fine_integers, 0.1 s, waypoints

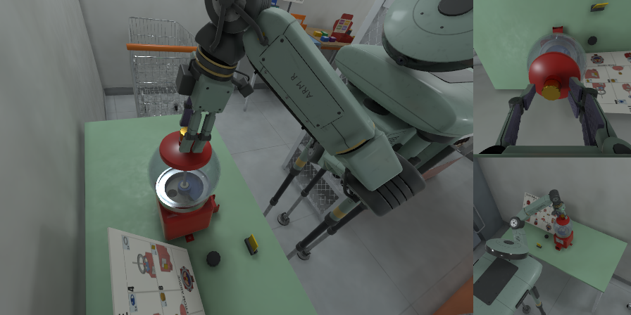R 709 -27 1166, 18 -12 -98, 8 99 -11, 60. Base. Camera 813 291 1462, -42 -56 -72, -89 40 21
70899,-2705,116650,1031,29498,-1709,5951,0,0,0

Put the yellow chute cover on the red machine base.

70776,-2753,116736,-1820,28906,-2679,5950,-49,-25,-4
